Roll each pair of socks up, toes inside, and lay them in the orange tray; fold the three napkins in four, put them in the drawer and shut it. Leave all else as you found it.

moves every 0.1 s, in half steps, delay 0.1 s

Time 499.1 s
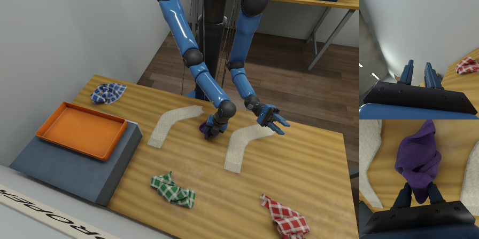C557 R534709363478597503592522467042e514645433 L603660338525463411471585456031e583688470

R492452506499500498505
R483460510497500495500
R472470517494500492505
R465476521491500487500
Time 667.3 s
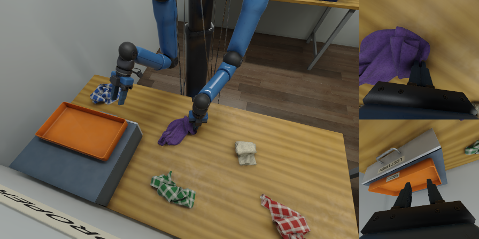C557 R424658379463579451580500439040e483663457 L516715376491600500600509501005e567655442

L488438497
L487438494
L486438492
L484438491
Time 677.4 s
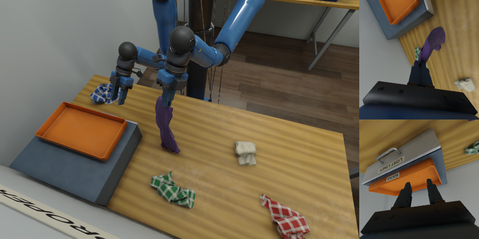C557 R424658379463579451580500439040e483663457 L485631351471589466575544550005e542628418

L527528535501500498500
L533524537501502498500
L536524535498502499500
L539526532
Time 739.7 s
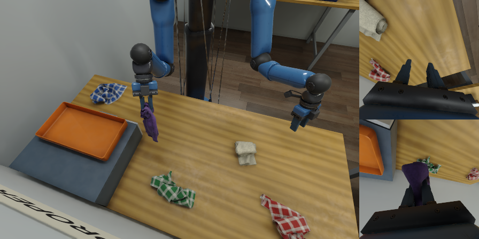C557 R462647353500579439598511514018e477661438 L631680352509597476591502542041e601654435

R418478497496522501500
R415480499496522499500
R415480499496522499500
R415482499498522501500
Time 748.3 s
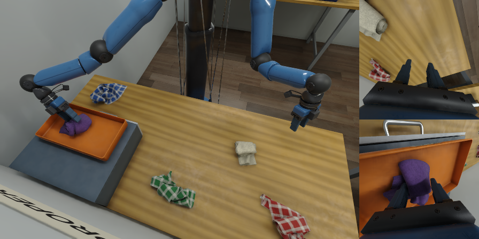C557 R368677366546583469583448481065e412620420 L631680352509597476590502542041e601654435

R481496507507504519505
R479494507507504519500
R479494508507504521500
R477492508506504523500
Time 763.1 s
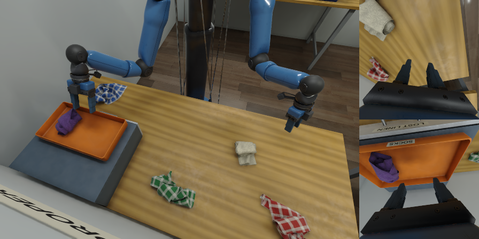C557 R393653365484585450597503475070e450654432 L624682352507597477584506554041e599655436

R586490489493478504500 L441520502499470512500
R586490489493478504508 L441520502499470512504
R586490489493478502500 L441520502499470512500
R586490489495478503500 L441520502499470512500
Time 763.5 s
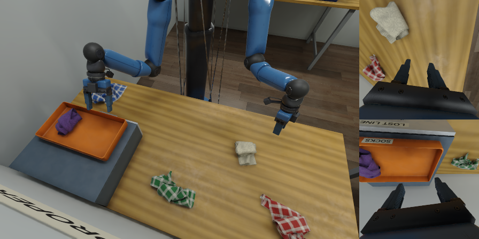C557 R412651363489581443599506490078e460658436 L611686352505597477569513571045e595656439

R586494489497478503500 L443518502499470512500
R586500491498478501503 L441518502499470512500
R583506493499478502500 L441520502501470513503
R583514493501480502500 L441520502501470513504
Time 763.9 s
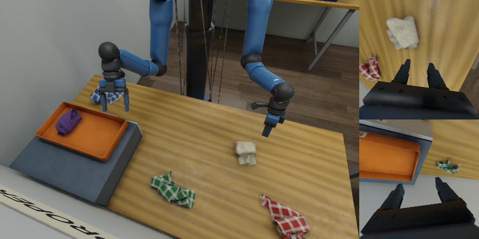C557 R431651361497580440599508506081e468661439 L598691352501597477549519585048e591658441

R583520493506480502500 L442518500499470512500
R585524493508480500503 L444520500499470512500
R583526495508480500500 L449524498499472510500
R583526495506478500500 L454530493498472508500
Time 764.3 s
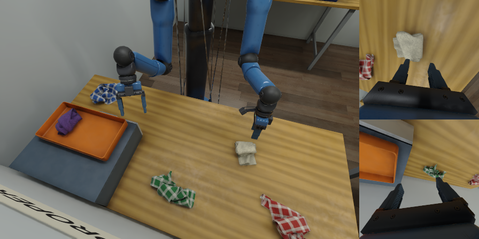C557 R450655360504582444597510522084e474662443 L585695352498597477527523594049e588658443

R583526495506478500500 L468534489496474507500
R585526495508480500503 L481536486496478505500
R585526495508480500500 L491528487497486503500
R583526495509480498500 L496518491498492501500
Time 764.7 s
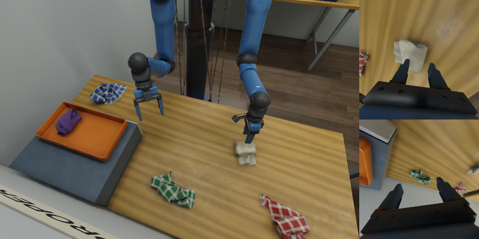C557 R468661359512586450593509537087e478663446 L579703350498597475508526596049e586658444

R583526495511478499500 L499508496500496500500
R580524496511478499500
R574522496509482498500
R563518497506484500503
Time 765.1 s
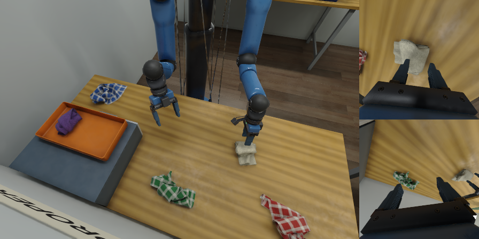C557 R486667357520589459586505552087e480663445 L579705349499597474506526596049e586658443

R544512498506488500500 L502500501
R527508499506494500500
hold
R502500501
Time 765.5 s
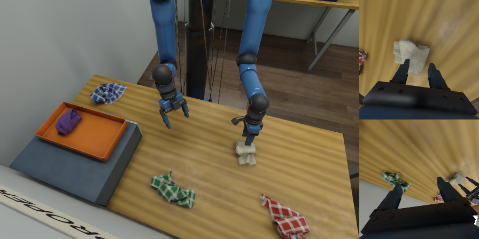C557 R495670357522591465582503558090e482662443 L579705349499597474506526596049e586658443

hold
hold
R500500500500498500500
hold
hold
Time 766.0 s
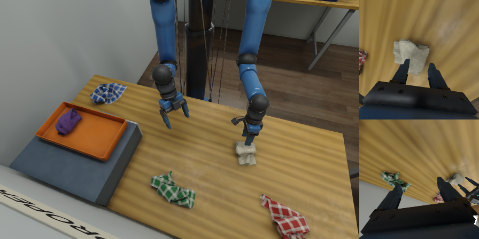C557 R495670357522591465581502558090e482662443 L579705349499597474506526596049e586658443

R499498502 L500502500
L500506500
L502514501
L502522501500498500500
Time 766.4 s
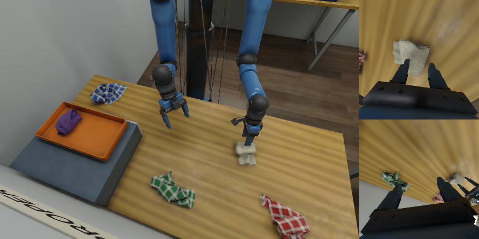C557 R495670357522591465581502558090e482662443 L579706349499597474506526596049e586658443

L504528499
L504530499500498500503
L504528499
L504522499
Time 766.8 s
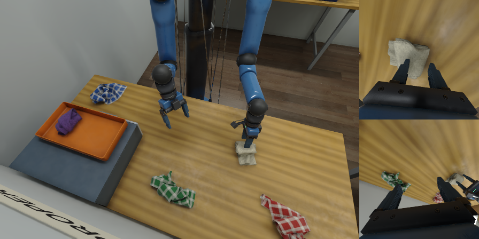C557 R495670357522591465581502558090e482662443 L580712349499597474505526597050e586658443

R500500500 L502516501
L500510500
hold
hold
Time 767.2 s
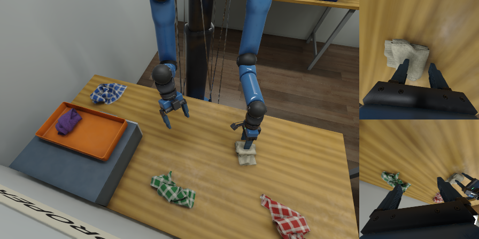C557 R495670357522591465581502558090e482662443 L580715348499597474505526597052e586658443

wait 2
L502506501
L502510501
L500508500
hold
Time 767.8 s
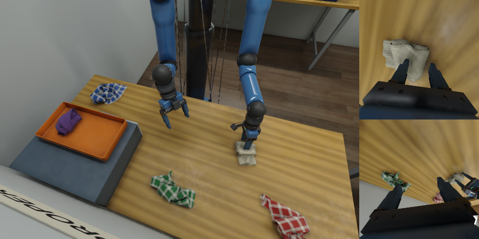C557 R495670357522591465581502558090e482662443 L581716348499597474505526597052e586658443

hold
L500504500500500500494
L501504498
L501502498
L499500496500500500493
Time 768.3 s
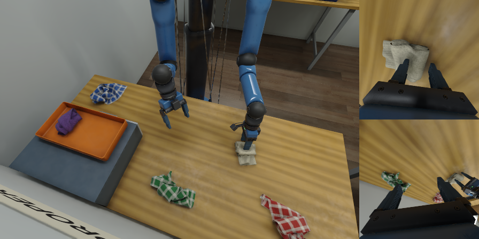C557 R495670357522591465581502558090e482662443 L580717348499596474505526596048e586658443

L499502496
L501504496502500501496
L501502496502500501494
L499502496502500501494
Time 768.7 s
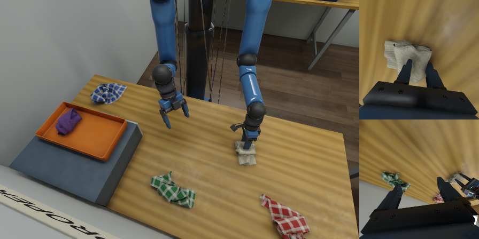C557 R495670357522591465581502558090e482662443 L580717347499596473504527596038e586658442

L500504494500500500494
L500504494500500500495
L501504496502500501494
L501504496
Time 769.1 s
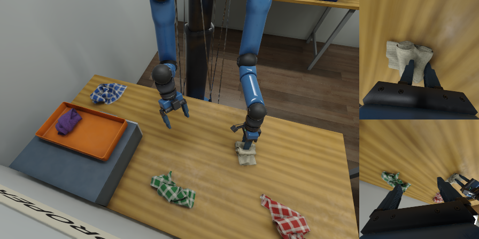C557 R495670357522591465581502558090e482662443 L580716346499596473504527596028e586658441

L499504496502500501494
L499504496
L500506494501500498494
L500504494
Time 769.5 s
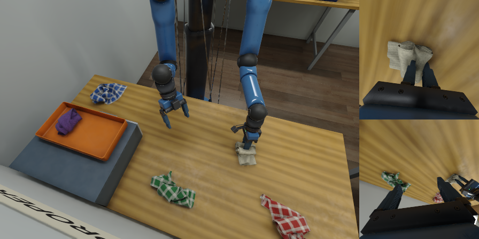C557 R495670357522591465581502558090e482662443 L580716345498596474504526596021e586657440

L500504494500500500494
hold
L501504496502500501495
hold
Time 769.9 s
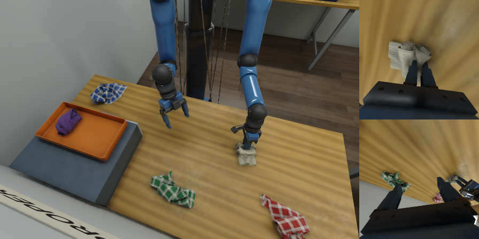C557 R495670357522591465581502558090e482662443 L580716344499596473504527596014e586657439

L500506500500500500495
L500506500
hold
hold
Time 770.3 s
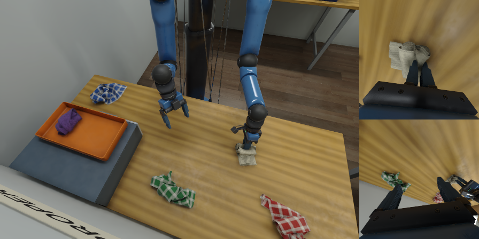C557 R495670357522591465581502558090e482662443 L580716344499596473504527596012e586657439

L500506500502500499496
hold
L500500500500500500500
L501500502502500501500
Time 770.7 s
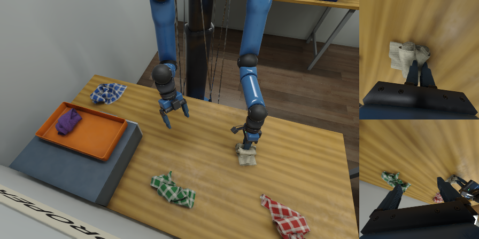C557 R495670357522591465581502558090e482662443 L580716344499596474504526596012e586657439

L503498505508498500500
L502488507515498498500
L503480511521498498500
L502472513525496499500
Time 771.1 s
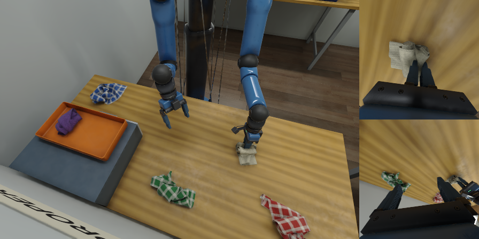C557 R495670357522591465581502558090e482662443 L581714345500598481503519598012e586656437

L502468513525494499500
L501470511525494499500
L500476508525494501500
L500482500525494501500
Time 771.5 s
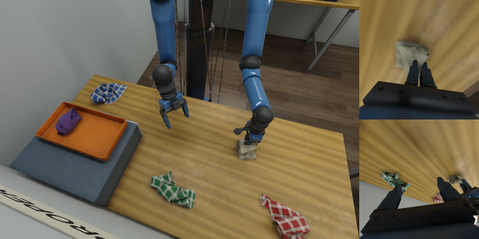C557 R495670357522591465581502558090e482662443 L581708348500600500499500600011e585652429

L499492487521494500500
L499500475516494501500
L501508469514494502500
L501512467512494501500
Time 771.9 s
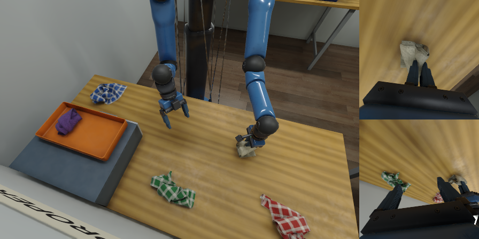C557 R495670357522591465581502558090e482662443 L581707344499599515494485599011e585644417

L501516469508494500500
L501518473504496499504
L500518477502498501500
L500512485502498501500
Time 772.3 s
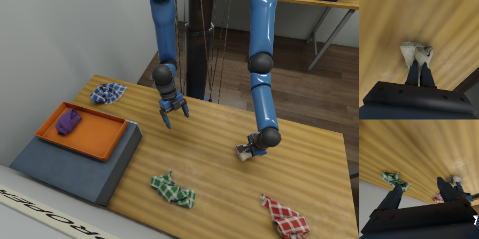C557 R495670357522591465581502558090e482662443 L581710338499598521491479597011e585632404

L500506492
hold
hold
hold
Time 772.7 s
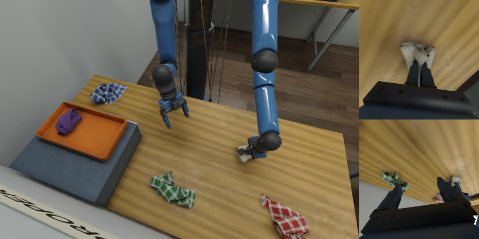C557 R495670357522591465581502558090e482662443 L581712336498598522490478597011e585623397

hold
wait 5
L501500498498500499510
L501498496494500500500
L499496496492500500514
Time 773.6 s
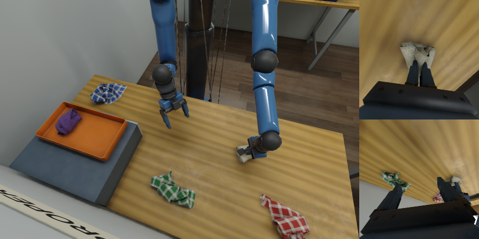C557 R495670357522591465581502558090e482662443 L581712336498598521490479597011e585624398

L499494496492500500500
L500492492490500499511
L500492492490500499500
L501492490490500499508
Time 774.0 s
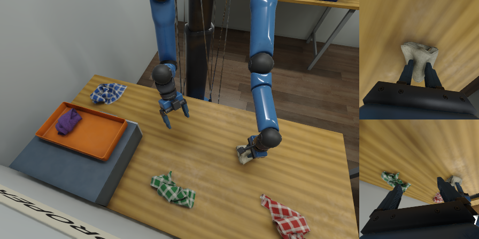C557 R495670357522591465581502558090e482662443 L581710334499599514490486599036e585631403

L501490490490500499500
L501486490488500499500
L500480492488500499500
L500474494490502499500
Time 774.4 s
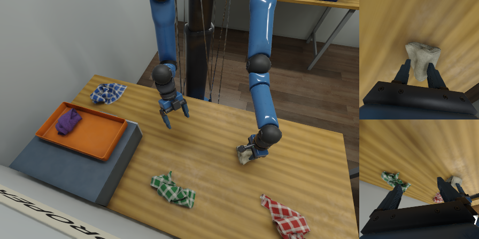C557 R495670357522591465581502558090e482662443 L581708332499600506490494599044e585636408

L506472495490504499500
L513470499488506497503
L524470503488512497503
L537472509488520497500
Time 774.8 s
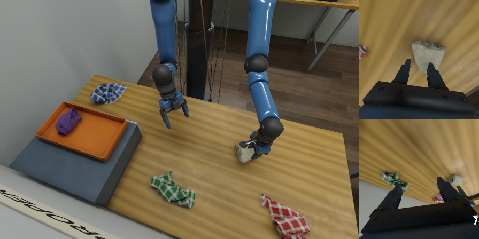C557 R495670357522591465581502558090e482662443 L583702331501600497493503600044e586641413

L547474511489526495500
L552474513490528493500
L554472514490528493500
L552474515491530495500
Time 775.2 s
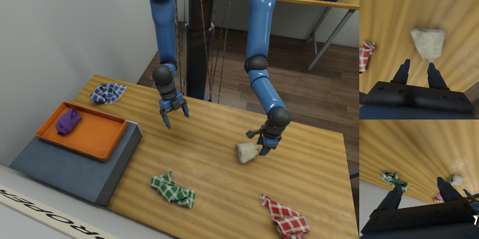C557 R495670357522591465581502558090e482662443 L592696333503599488511511599047e589646420

L554476514491530493500
L555476512492528491497
L555478510494528492497
L555480510496530491497
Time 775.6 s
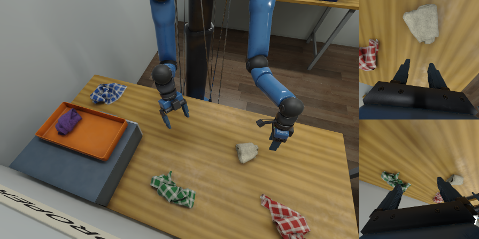C557 R495670357522591465581502558090e482662443 L604690336505598480534517593047e593650425

L558482508497530489500
L559482506497530489500
L559480506499530489500
L559480506499530487500
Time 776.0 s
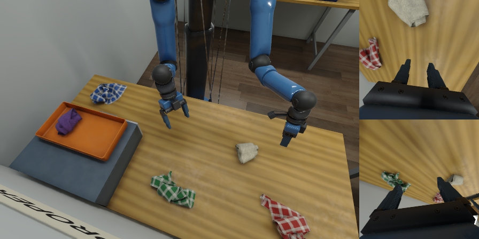C557 R495670357522591465581502558090e482662443 L617686338507597476555516582044e597651427

L557482506498528487500
L556482508497528489500
L552484507498526491500
L544486504498522491500
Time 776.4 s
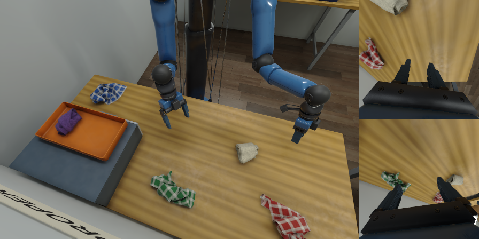C557 R495670357522591465581502558090e482662443 L629682340510596473573511567044e602650428

L530490504498516493500
L518494503499510496500
L508496500
hold
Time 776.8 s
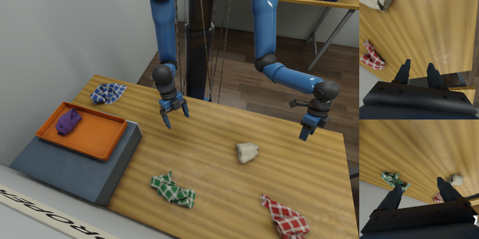C557 R495670357522591465581502558090e482662443 L637680340511595471582508557044e604650429

hold
hold
R509502498500498500500
R520504497499494502500
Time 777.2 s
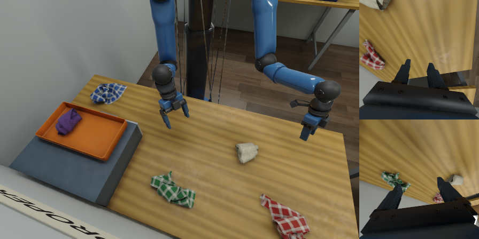C557 R495670357522591465581502558090e482662443 L637680340511595471582508557044e604650428

R535508495500486506500
R550514493499480510500
R565518492499474512500
R572518489501470513500
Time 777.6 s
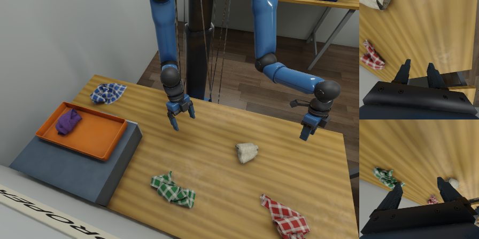C557 R504672356521592467573507568090e483662442 L637680340511595471582508557044e604650428

R574518488501470513500
R574520488499470512500
R574520490499470512500
R574518490499470512503
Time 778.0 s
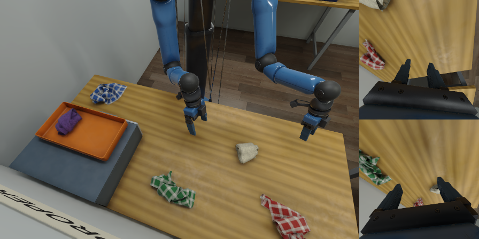C557 R520677353519594472555514583090e487661437 L637680340511595471582508557044e604650428

R574518490500470515500
R574520488500470515500
R574520488499470512500
R574522488499472512504
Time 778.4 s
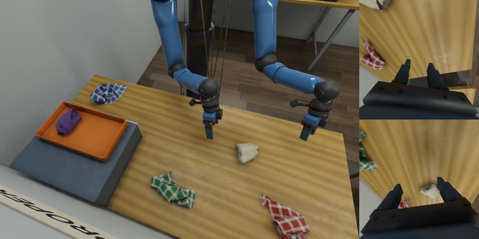C557 R537681351515596476533519593093e494659431 L637680340511595471582508557044e604650428

R574522488498472514500
R576524489498472514500
R575524486499474512500
R575524486498474514500
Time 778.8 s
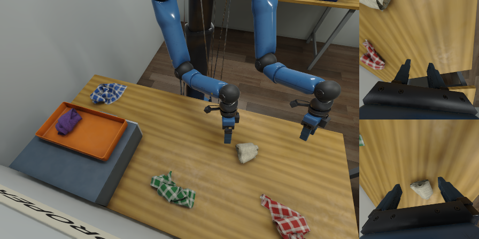C557 R553687348509597477510522597094e503655425 L637680340511595471582508557044e604650428

R575524486498474514500
R575524486498474514500
R573524486499474512500
R568524486499474512500
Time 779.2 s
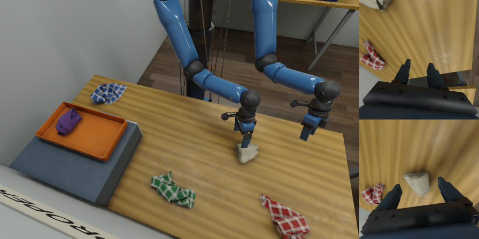C557 R570692345503597477488523597094e514648418 L637680340511595471582508557044e604650428

R555528489497480510500
R543530489498486506500
R523532492499492502500
R510528495
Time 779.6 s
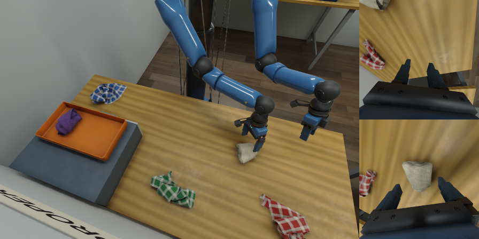C557 R581699342500597477474522594094e524640413 L637680340511595471582508557044e604650428

R501522496
R501512496
hold
hold
